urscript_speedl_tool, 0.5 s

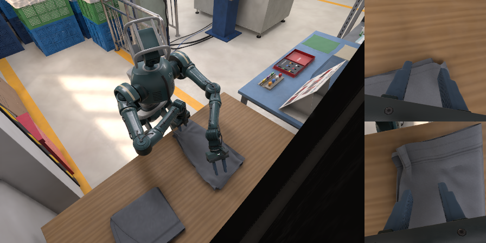R -46 1037 833, 5 100 7, 69 -9 72, 40. L 157 1037 521, 20 77 -61, -95 0 -31, 41. Base. Camera 1945, -4 76 65, 100 5 0

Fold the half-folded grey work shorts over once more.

speedl(in_tool([0.014, -0.024, 0.001, 0.06, -0.03, 0.53]), a=5) # right
rq_move(156) # right
speedl(in_tool([-0.115, -0.043, -0.101, -0.12, -0.24, 0.24]), a=5) # left
rq_move(152) # left
set_base([0.000, 0.001, 0.000])
